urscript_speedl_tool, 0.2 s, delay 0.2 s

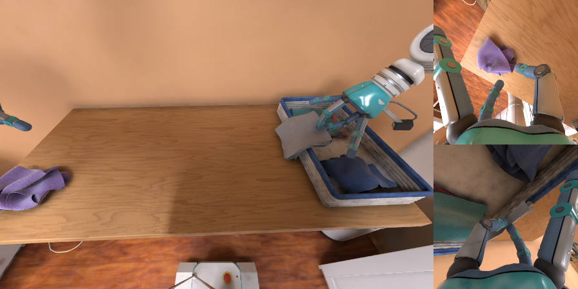R 279 272 305, -50 86 1, -86 -50 -3, 1, tips 0 -4 122, 98 0 106, 0 10 123, -98 0 106. L -434 195 212, 0 100 0, 8 0 100, 30, tips 0 30 123, 98 0 107, 0 -14 123, -99 0 106. Base. Head 0 48. Camera 354, 0 74 67, 100 0 0

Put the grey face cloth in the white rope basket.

speedl(in_tool([0.004, -0.088, -0.025, -0.05, 0.00, 0.00]), a=5) # right
rq_move(255) # right
set_thumb([0.000, 0.000, 0.000]) # right
set_index([0.000, 0.000, 0.000]) # right
set_middle([0.000, 0.000, 0.000]) # right
set_ring([0.000, 0.000, 0.000]) # right
speedl(in_tool([0.000, 0.000, 0.000, 0.00, 0.00, 0.00]), a=5) # left
rq_move(194) # left
set_thumb([0.000, 0.000, 0.000]) # left
set_index([0.000, 0.000, 0.000]) # left
set_middle([0.000, 0.000, 0.000]) # left
set_ring([0.000, 0.000, 0.000]) # left
set_base([0.000, 0.000, 0.00])
set_head([0.00, 0.00])
